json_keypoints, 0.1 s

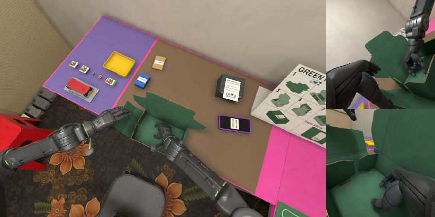R 538 28 817, -15 41 -90, 94 35 0, 20, tips 13 18 104, 12 64 105, 5 36 62, -9 33 55, -18 33 50. L 505 172 931, 46 -29 -84, -70 46 -55, 81, tips 14 15 102, 18 -89 104, 3 -90 105, -10 -90 102, -24 -88 86. Base. Camera 430 -40 1556, 30 10 -95, 39 -92 2
{"right": {"points": [555.7, -21.8, 924.6, 518.8, 20.7, 816.7, 556.5, 34.6, 816.7], "thumb": [13.4, 17.7, 104.0], "index": [12.4, 64.4, 104.9], "middle": [5.3, 36.5, 62.5], "ring": [-8.6, 33.4, 55.3], "little": [-18.1, 32.9, 50.0]}, "left": {"points": [449.3, 207.6, 1031.2, 469.5, 195.3, 903.3, 539.9, 149.1, 958.4], "thumb": [13.9, 14.9, 101.7], "index": [17.6, -89.0, 103.9], "middle": [3.5, -89.5, 105.1], "ring": [-10.4, -89.7, 102.4], "little": [-23.6, -87.8, 85.8]}, "base": [0.0, 0.0, 0.000]}

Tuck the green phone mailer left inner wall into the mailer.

{"right": {"points": [555.1, -21.5, 915.9, 517.5, 20.5, 808.0, 555.8, 34.8, 808.0], "thumb": [7.3, 16.4, 104.0], "index": [13.4, 61.4, 104.9], "middle": [5.2, 36.6, 61.9], "ring": [-8.7, 33.5, 55.0], "little": [-17.9, 33.0, 50.3]}, "left": {"points": [462.1, 167.8, 1052.4, 475.7, 158.4, 924.3, 541.9, 107.1, 970.9], "thumb": [11.0, 1.9, 105.7], "index": [18.3, -89.3, 104.3], "middle": [3.6, -89.6, 104.8], "ring": [-10.4, -89.8, 102.4], "little": [-23.6, -87.9, 85.9]}, "base": [0.1, 0.0, 0.000]}
